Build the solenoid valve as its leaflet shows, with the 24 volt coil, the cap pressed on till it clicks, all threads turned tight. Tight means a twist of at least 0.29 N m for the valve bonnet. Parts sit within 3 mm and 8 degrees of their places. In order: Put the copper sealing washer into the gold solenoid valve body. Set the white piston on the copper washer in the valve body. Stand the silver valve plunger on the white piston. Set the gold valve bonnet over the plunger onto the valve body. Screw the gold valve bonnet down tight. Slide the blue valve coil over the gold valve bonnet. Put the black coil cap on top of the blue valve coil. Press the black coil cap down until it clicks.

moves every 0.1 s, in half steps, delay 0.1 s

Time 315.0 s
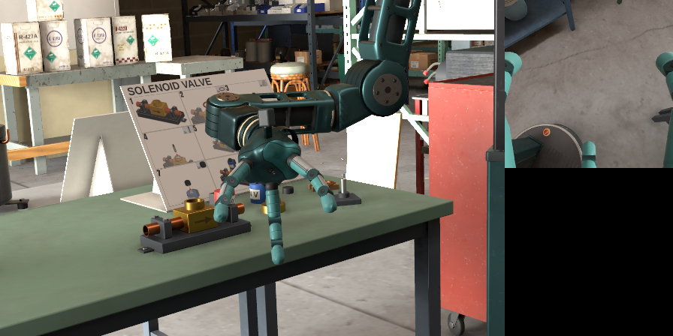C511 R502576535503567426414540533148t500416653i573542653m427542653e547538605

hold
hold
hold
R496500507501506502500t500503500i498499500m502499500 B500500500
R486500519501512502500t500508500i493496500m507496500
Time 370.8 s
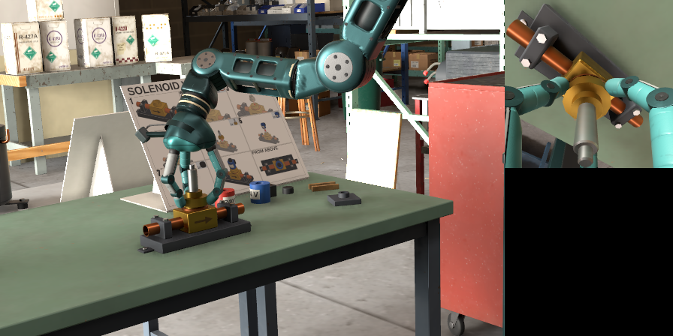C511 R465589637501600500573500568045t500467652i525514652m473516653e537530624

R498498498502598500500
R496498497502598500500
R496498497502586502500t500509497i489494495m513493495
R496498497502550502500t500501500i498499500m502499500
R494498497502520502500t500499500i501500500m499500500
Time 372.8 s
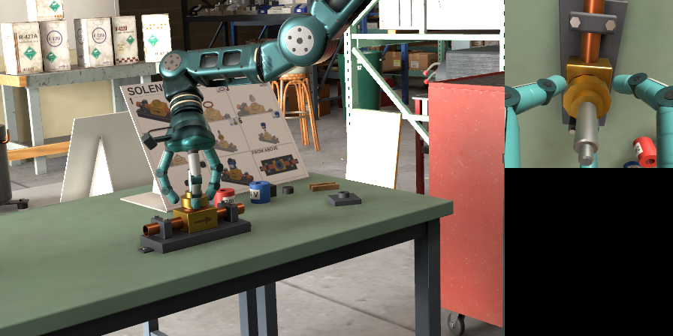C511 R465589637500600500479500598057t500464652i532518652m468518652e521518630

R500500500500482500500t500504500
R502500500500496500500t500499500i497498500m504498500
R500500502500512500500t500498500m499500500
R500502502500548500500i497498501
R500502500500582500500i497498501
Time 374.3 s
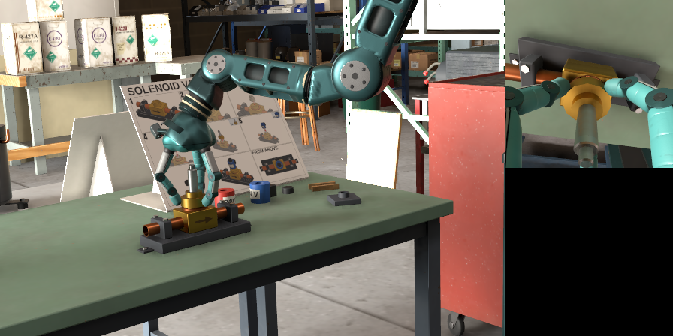C511 R465589638501600499595500531045t500468651i524514652m471517652e543533620

R497498496502550502500
hold
hold
hold
R498500498500500500500
hold
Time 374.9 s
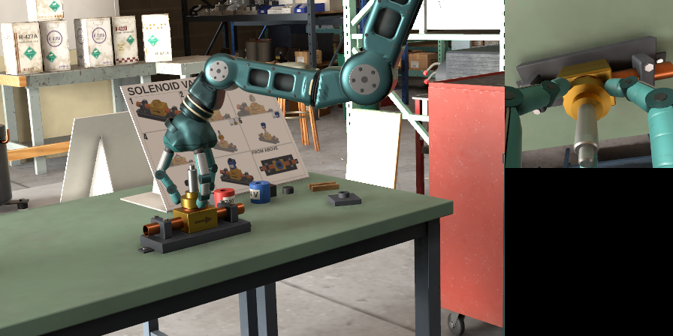C511 R465589638500600500600500492045t500468651i525514652m471517652e546535617

hold
R498500498
Rt500509497i486492494m514492495
R497500496t500503500i496498499m504498499
R495498495500502500500t500499500i501500500m499500500
Rt500499500i501500500
R497500496502494500500t500498500i501500500m499501500
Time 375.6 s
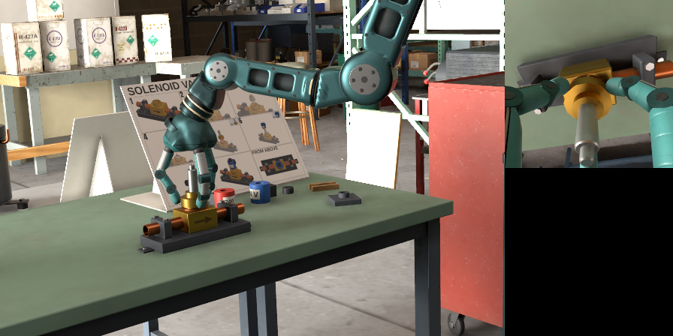C511 R465589637500600499600500491049t500467652i527516653m470517652e546535617

R498502498502458498500t500497500i500500499m498501500
R500502500500424498500t500499500
R500500502500404500500m499500500
R498498502500402502500
R498498502500400502500
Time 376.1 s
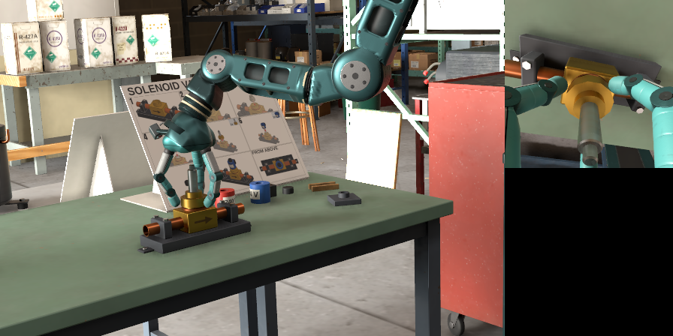C511 R465589637500600500591500542053t500465652i529517653m468518652e543533619

R498500502498400500500
R500500500498402500500
R500500500500402500500
R500500502500402500500i502501500
R498498502500402498500
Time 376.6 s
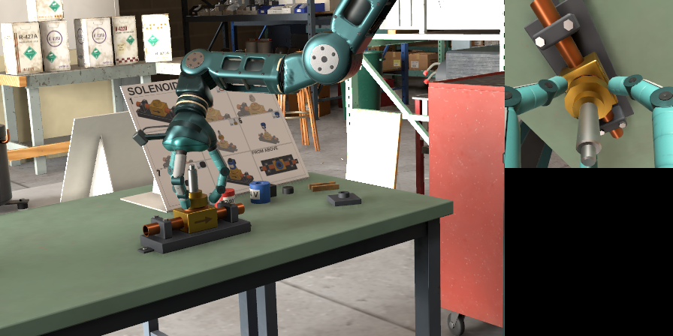C511 R465589637499600500534500594053t500466652i528516652m468518652e532526627

R498498500500402498500t500499500i504502500
R498500498500410500500t500498501i497498500m503498500
R500500498500442500500m504498500
R500500500500476500500m504498500
R500500500500494500500i496498500m500500501
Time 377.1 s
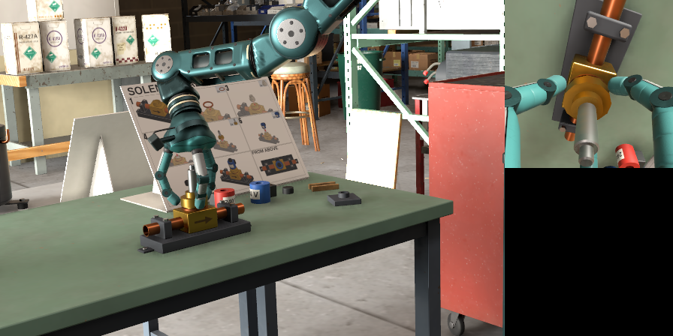C511 R465589637500600500460500592052t500464652i528516652m470517652e518515630

R500500500500506500500t500501500i499499500m501499500
R500500500500542500500t500506499i494496498m507496498
R502500500500578500500t500511497i487493495m514492495
R502500500500596500500t500515495i482489491m520488491
R502500498500598500500t500514495
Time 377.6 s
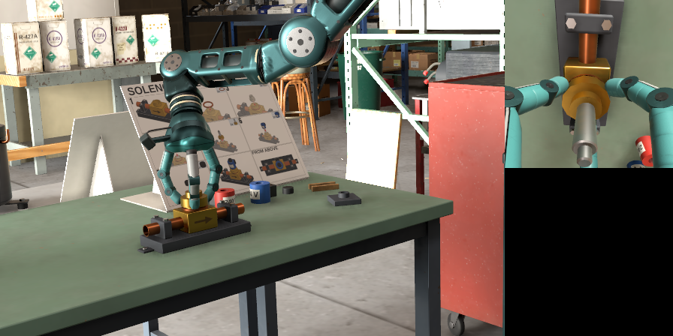C511 R465589637500600501491499600046t500467652i525514652m472516652e522518630

R500498498498600500500
R501498496500600502500i484491493
R501498496500600502500
R499498496500600502500
R499498496500600502500
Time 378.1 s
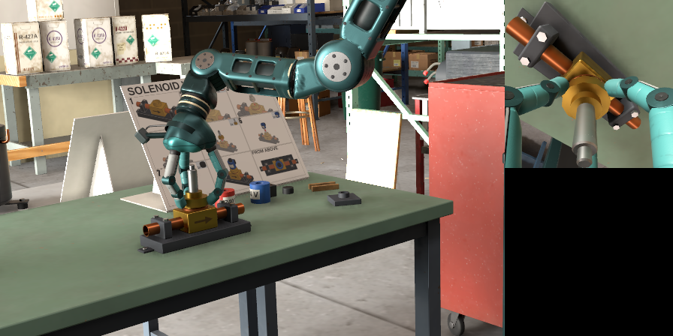C511 R465589638501600500571500571045t500467652i524514651m472516652e536529624

R497498496502600502500
R497498496502598502500
R495498495502590502500t500509497i488493495m514492495
R494498497502558502500t500503499i496498499m504498499
R492498497500526502500t500499500i501500500m499500500
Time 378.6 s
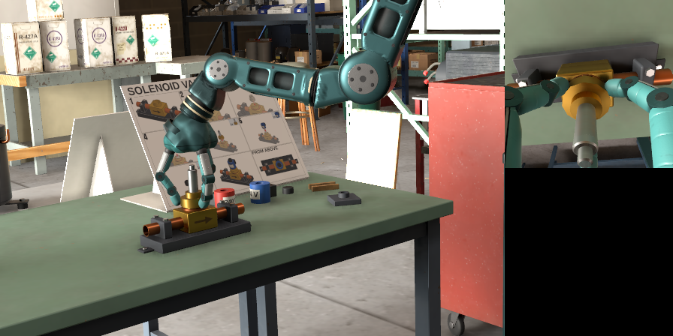C511 R466589637500600500600499497046t500467652i525514652m472516652e545534617

R494498497500508502500t500498500m499501500
R494498499500494500500t500498500i500500499m499501500
R498500500502460500500t500497500i500500499m498501500
R498500500502424500500t500499500
R498500502500404500500
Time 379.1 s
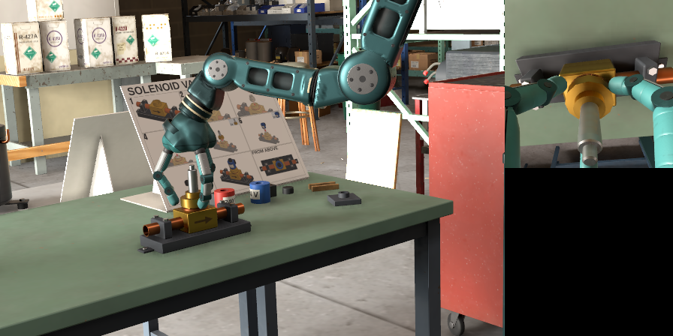C511 R465589637500600500600500508053t500464652i529517652m470518653e545534617

R498498502500400500500t500501500i498499500
R498500502500400500500
R498500500498402500500
R500500500498402500500
R500498500500402500500
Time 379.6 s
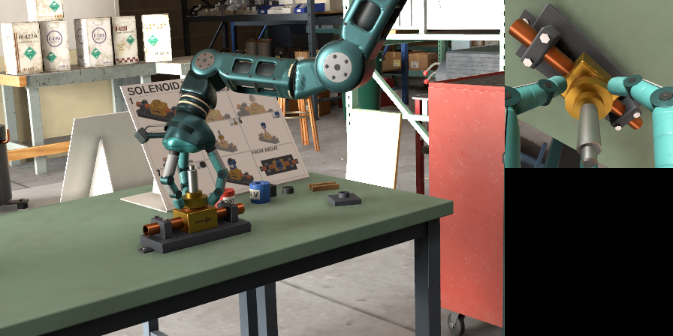C511 R465589637500600500564500576052t500465652i528516652m469518653e537530624

R500498500500402500500
R498498500500402500500
R498500500498402500500
R498500500498410498500t500502501i501501501m503498500
R500500500500442498500t500503501m504497500
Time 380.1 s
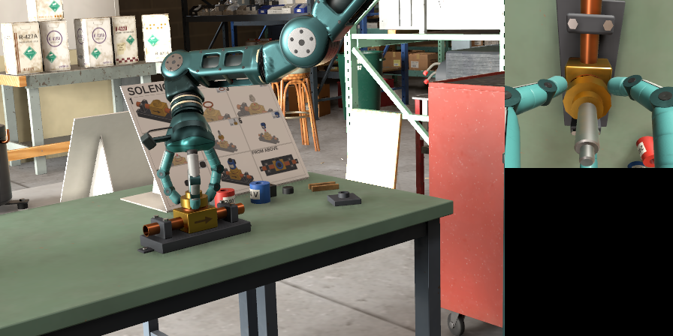C511 R465589637499600500475500597052t500465652i527516652m469518653e522519629

R500500500500476500500t500504500m504497500
R502500500500494500500t500501500i498499500m502499500
R500498500500506500500t500506498i490494497m509495497
R498500500500540500500t500512495i484490493m516491493
R498500502500576500500t500516494i481489491m520489491
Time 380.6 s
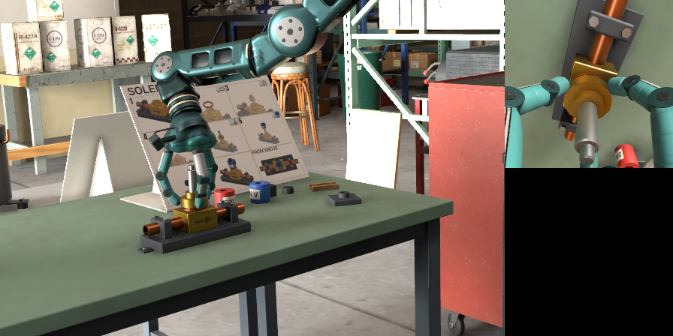C511 R465589637500600500461500592047t500468652i526515652m472516653e517514630

R500500500500596500500i483490492
R500498500500600502500
R500498500500600502500t500514495
R500498500500598500500
R498498500500598500500
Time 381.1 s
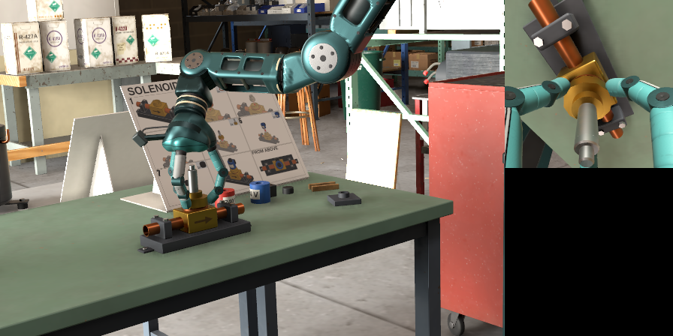C511 R465589637500600500543500590045t500469652i525515652m472516652e531526627

R498498498502598500500
R498498498502598502500
R498498498502598502500
R498498500500600500500
R496498499500590500500t500510497i488493495m513492495
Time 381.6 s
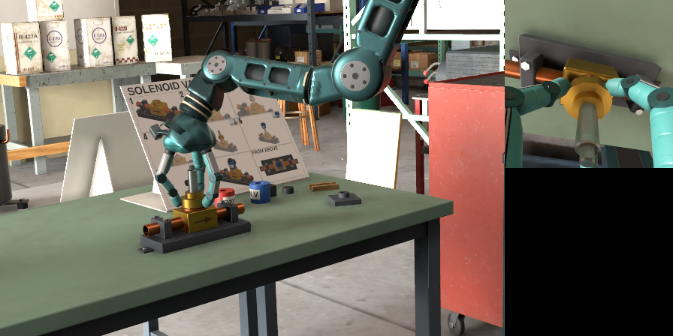C511 R465589637500600500594500534045t500469652i525515652m473516652e543533620

R496498497502558502500t500503499i496498499m504497499
R496498499502524500500t500499500i501500500m499500500
R496498499502506500500t500498500m499501500
R498500500500494498500t500497500i500500499m498501500
R500502500500460498500t500497500i500500499
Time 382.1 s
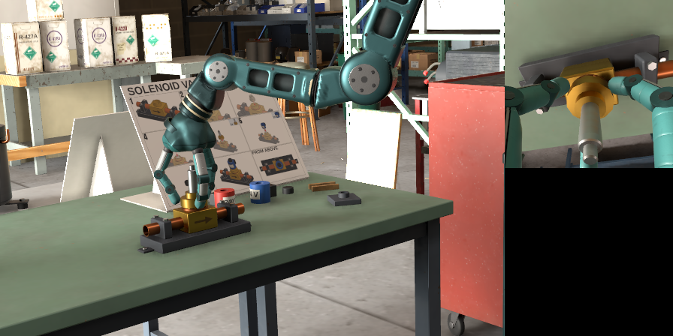C511 R465589637499600500600501491050t500467652i529517652m470517653e546535616

R502502500500424498500i500500499m498501500
R502500500500404500500
R500500502500400500500
R498500502500400500500
R498500500500402500500i501500500
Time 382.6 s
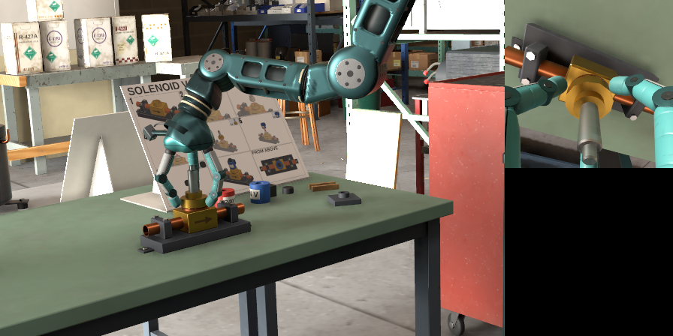C511 R465589637500600500582500557053t500465652i529517652m469518653e541532621

R500500500500402500500i502501501
R500500500500400500500t500499501
R500500502498400500500i502501501
R500500502498402500500
R500500500500402498500t500499500
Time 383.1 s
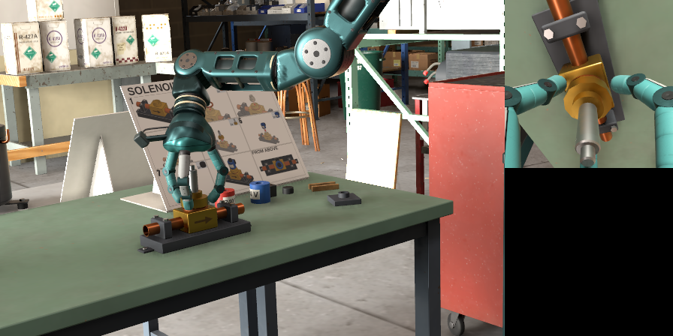C511 R465589637499600500508500600056t500464653i531518653m468518653e528524628

R498498498500412498500
R498498498500444500500
hold
R502500500
hold
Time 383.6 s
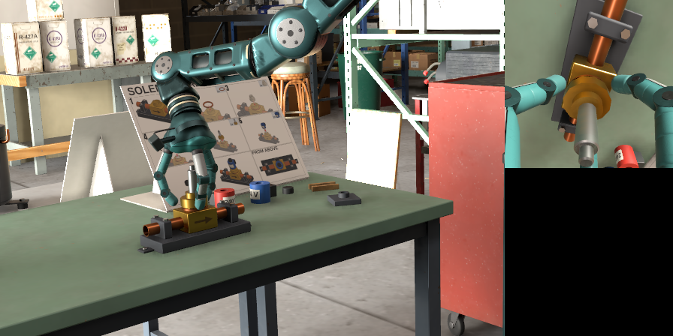C511 R465589637500600500459500591056t500463652i531518653m468518653e517514630

Rt500503500i497498500m503498500
R500500500500498498500t500505500i495497500m505497500
Rt500505500
R500500500500496500500t500505500i495497500m505497500
R500500500500506500500t500499500i498499500m501500500
